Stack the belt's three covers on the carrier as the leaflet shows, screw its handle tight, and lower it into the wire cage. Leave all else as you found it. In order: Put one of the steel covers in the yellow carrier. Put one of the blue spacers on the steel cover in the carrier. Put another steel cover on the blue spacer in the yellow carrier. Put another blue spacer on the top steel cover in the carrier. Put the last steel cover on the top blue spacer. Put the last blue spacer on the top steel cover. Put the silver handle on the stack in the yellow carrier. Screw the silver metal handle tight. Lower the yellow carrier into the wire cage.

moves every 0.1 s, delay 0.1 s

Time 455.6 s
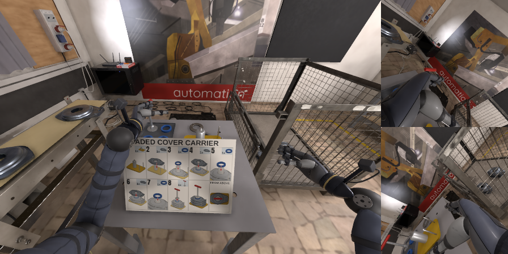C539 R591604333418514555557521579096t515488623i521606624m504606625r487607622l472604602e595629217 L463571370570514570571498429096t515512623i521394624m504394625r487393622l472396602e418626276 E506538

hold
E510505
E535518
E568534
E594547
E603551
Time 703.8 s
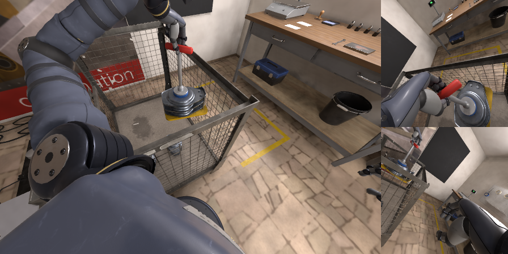C555 R615588266495588546490453588030t515524625i524569625m506569625r490540566l479539560e602595156 L487558379500600499454499411009t517461622i522436625m504438625r490457556l478458551e406543331 E538554

L501537499502495499500
L501537499501495499500
L500536498501495499500
L500536498502496499500
L499537498502497499500
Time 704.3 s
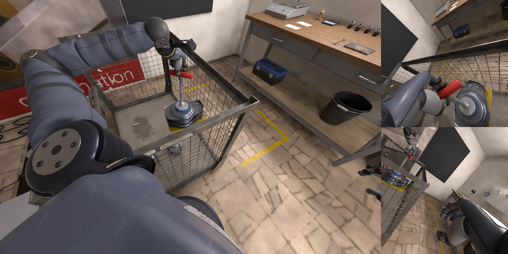C555 R615589266495588546490453588030t515524625i524569625m506569625r490540566l479539560e602595156 L487588380500600499464499407009t517461622i522436625m504438625r490457556l478458551e403548329 E538554

L498537497502497500500
L496536496
L495535496
L493536495
L492536493502501499500
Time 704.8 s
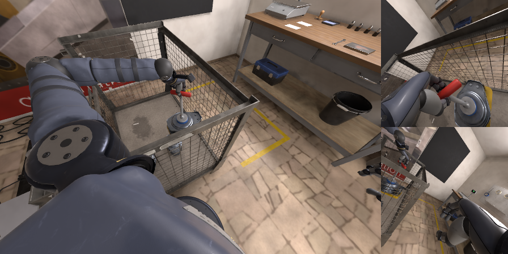C555 R615589266495588546490453588030t515524625i524569625m506569625r490540566l479539560e601595156 L485616380500600499468499405009t517461622i522436625m504438625r490457556l478458551e402552328 E538554

L491535492502502499500e501504501
L490534491502503499500e503502502
L489533490502504500500e500503499
L487533488501504500500
L486532487501505499500
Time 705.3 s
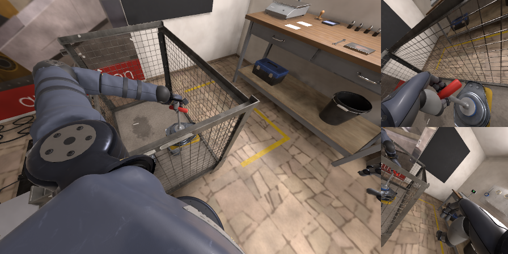C555 R615588266495588546490453588030t515524625i524569625m506569625r490540566l479539560e602595156 L480642377500600499464500407009t517461622i522436625m504438625r490457556l478458551e404555329 E538554

L486529487502505499500
L485526485502505500500
L484523484502504500500
L484521483502504500500
L484519481502504500500
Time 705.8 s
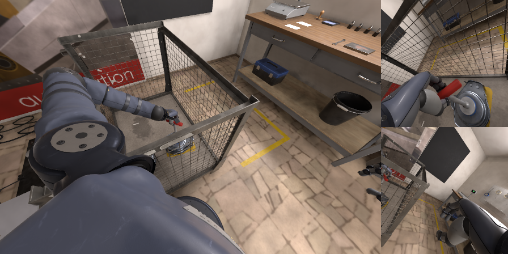C555 R615588266495588546490453588030t515524625i524569625m506569625r490540566l479539560e602595156 L473663371500600499457499410009t517461622i522436625m504438625r490457556l478458551e405561330 E538554

L484516480501504500500
L484513479501504499500
L484511479502503499500
L484510478502503500500
L485509479
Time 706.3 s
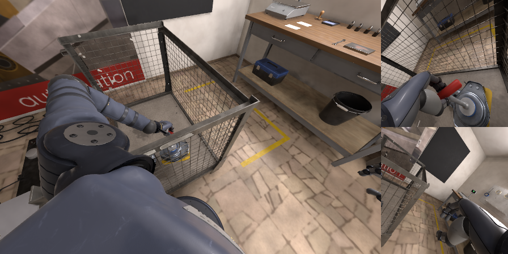C555 R615588266495588546490453588030t515524625i524569625m506569625r490540566l479539560e602595156 L463679360501600499450500413009t517461622i522436625m504438625r490457556l478458551e405566329 E538554

L486507481501502500500
L487505482501502500500
L488502484501502500500
L490500486501502500500
L492498489
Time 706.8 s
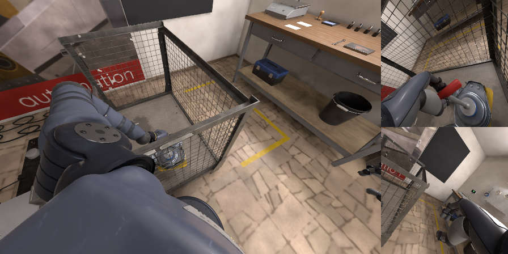C555 R615588266495588546490453588030t515524625i524569625m506569625r490540566l479539560e602595156 L456688352500600499447500415009t517461622i522436625m504438625r490457556l478458551e404570327 E538554

L494496491502501499500
L496494493
L497492495
L499491497501500500500
hold
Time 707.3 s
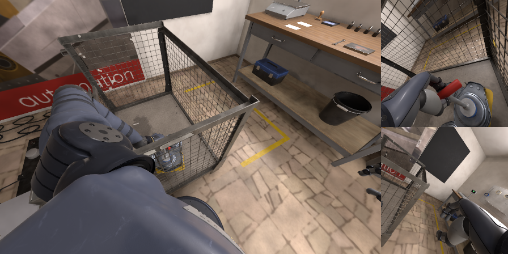C555 R615588266495588546490453588030t515524625i524569625m506569625r490540566l479539560e602595156 L452693347501600500445501416009t517461622i522436625m504438625r490457556l478458551e404572326 E538554

hold
hold
hold
L500488498
L500487497
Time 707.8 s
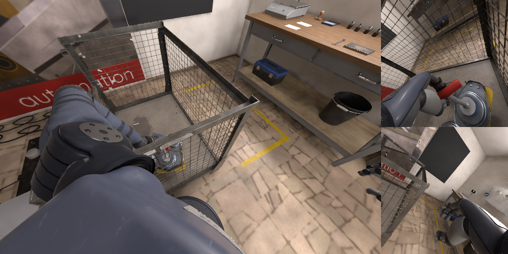C555 R615588266495588546490453588030t515524625i524569625m506569625r490540566l479539560e602595156 L452693347501600500445500416009t517461622i522436625m504438625r490457556l478458551e404572326 E538554

L500486496
L500487496
hold
hold
hold
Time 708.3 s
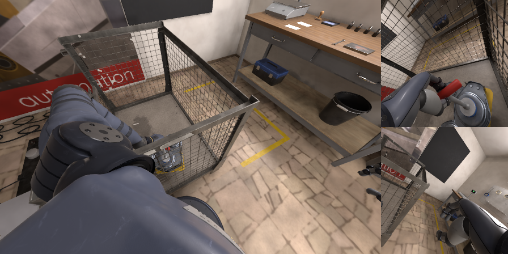C555 R615588266495588546490453588030t515524625i524569625m506569625r490540566l479539560e602595156 L452692346501600500445500416009t517461622i522436625m504438625r490457556l478458551e404572326 E538554

hold
hold
hold
hold
hold
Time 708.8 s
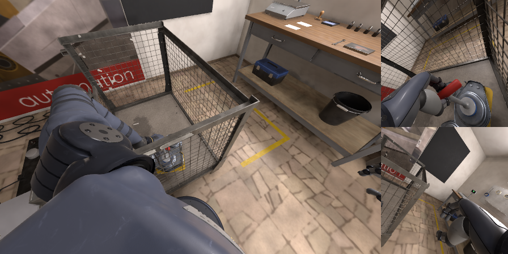C555 R615588266495588546490453588030t515524625i524569625m506569625r490540566l479539560e602595156 L452692346501600500445500416009t517461622i522436625m504438625r490457556l478458551e404572326 E538554

hold
hold
hold
hold
hold
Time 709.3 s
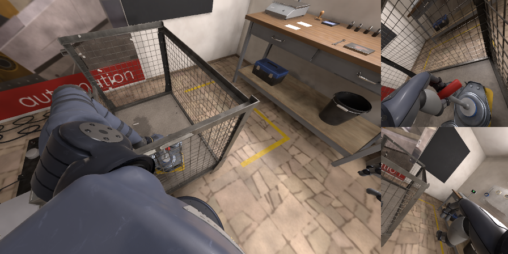C555 R615588266495588546490453588030t515524625i524569625m506569625r490540566l479539560e602595156 L452692346501600500445500416009t517461622i522436625m504438625r490457556l478458551e404572326 E538554

hold
hold
hold
hold
hold
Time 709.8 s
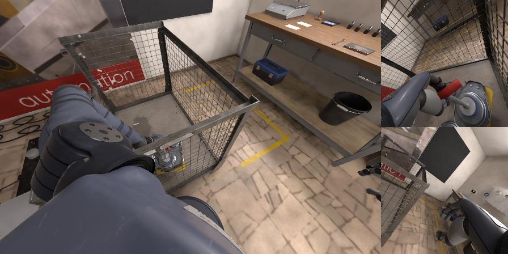C555 R615588266495588546490453588030t515524625i524569625m506569625r490540566l479539560e602595156 L452692346501600500445500416009t517461622i522436625m504438625r490457556l478458551e404572326 E538554

hold
hold
hold
hold
hold
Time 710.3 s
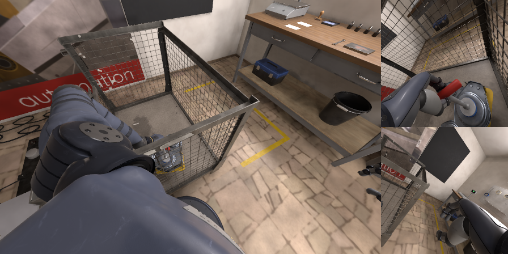C555 R615588266495588546490453588030t515524625i524569625m506569625r490540566l479539560e602595156 L452692346501600500445500416009t517461622i522436625m504438625r490457556l478458551e404572326 E538554

hold
hold
hold
hold
hold
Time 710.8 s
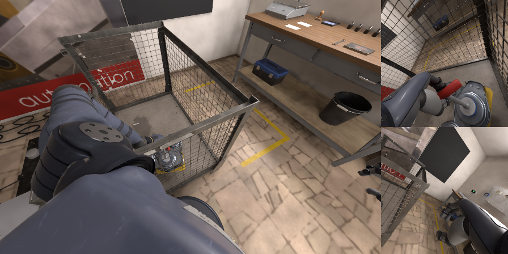C555 R615588266495588546490453588030t515524625i524569625m506569625r490540566l479539560e602595156 L452692346501600500445500416009t517461622i522436625m504438625r490457556l478458551e404572326 E538554

hold
hold
hold
hold
hold
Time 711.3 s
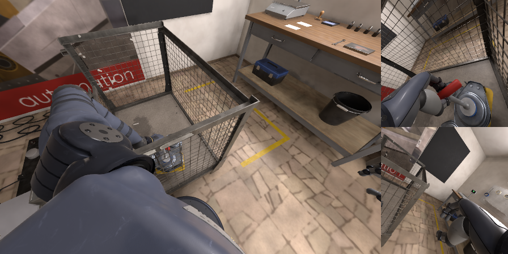C555 R615588266495588546490453588030t515524625i524569625m506569625r490540566l479539560e602595156 L452692346501600500445500416009t517461622i522436625m504438625r490457556l478458551e404572326 E538554

hold
hold
hold
hold
hold
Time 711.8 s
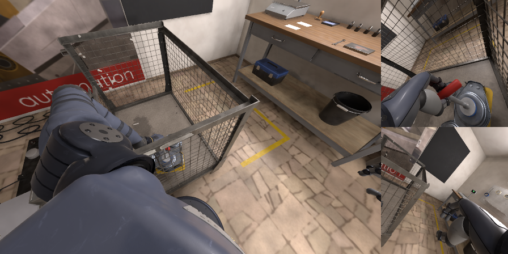C555 R615588266495588546490453588030t515524625i524569625m506569625r490540566l479539560e602595156 L452692346501600500445500416009t517461622i522436625m504438625r490457556l478458551e404572326 E538554

hold
hold
hold
hold
hold
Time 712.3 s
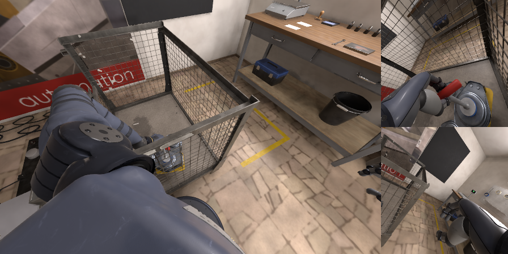C555 R615588266495588546490453588030t515524625i524569625m506569625r490540566l479539560e602595156 L452692346501600500445500416009t517461622i522436625m504438625r490457556l478458551e404572326 E538554

hold
L501495499e506506503
L502502499501500501500e510511505
L503508498e511517503
L503511498e510518501
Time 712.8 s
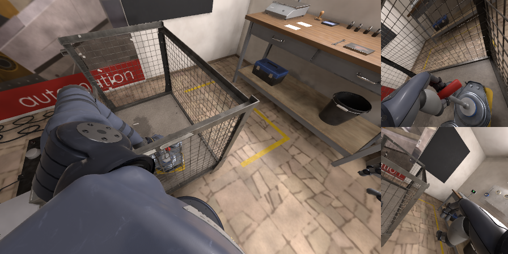C555 R615588266495588547490453588030t515524625i524569625m506569625r490540566l479539560e602595156 L453695346500600500445500416009t517461622i522436625m504438625r490457556l478458551e406574328 E538554

L502511498
L503512499
L503512499
L503511499
L501506499
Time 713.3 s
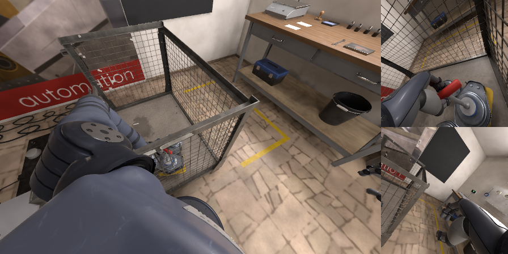C555 R615588266495588546490453588030t515524625i524569625m506569625r490540566l479539560e602595156 L454707346500600500445500416009t517461622i522436625m504438625r490457556l478458551e413584328 E538554

L501501499
L501495499
hold
hold
hold
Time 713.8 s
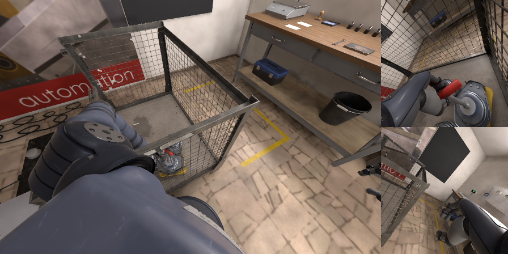C555 R615588266495588546490453588030t515524625i524569625m506569625r490540566l479539560e602595156 L455713346500600500445500416009t517461622i522436625m504438625r490457556l478458551e416589327 E538554

hold
hold
L500492500
L500494500
L500495499
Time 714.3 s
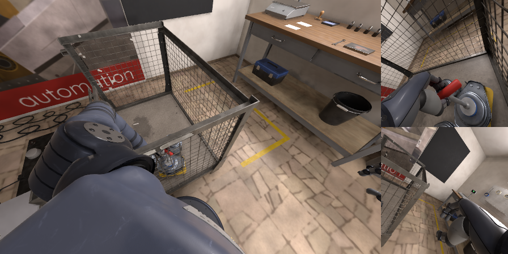C555 R615588266495588546490453588030t515524625i524569625m506569625r490540566l479539560e602595156 L455713346500600500445500416009t517461622i522436625m504438625r490457556l478458551e416590327 E538554

L500495499
L500495499
L500494499
L500494500
L500494500
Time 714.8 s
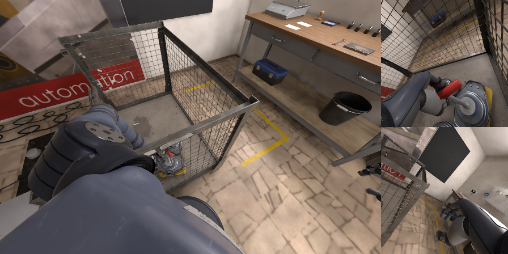C555 R615588266495588546490453588030t515524625i524569625m506569625r490540566l479539560e602595156 L455716346500600500445500416009t517461622i522436625m504438625r490457556l478458551e417592326 E538554

L500495499
L500495499
L501495499
L501494500
L500495500
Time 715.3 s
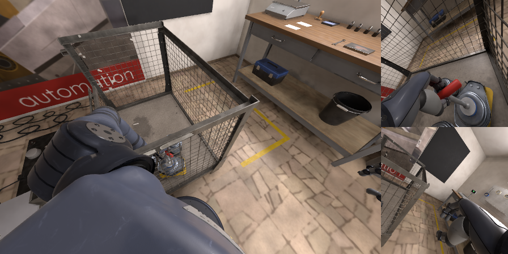C555 R615588266495588546490453588030t515524625i524569625m506569625r490540566l479539560e602595156 L455719346500600500445500416009t517461622i522436625m504438625r490457556l478458551e419595325 E538554

L500495500
L500495499
L500495499
L500497499e501498502
L501498499e502499502
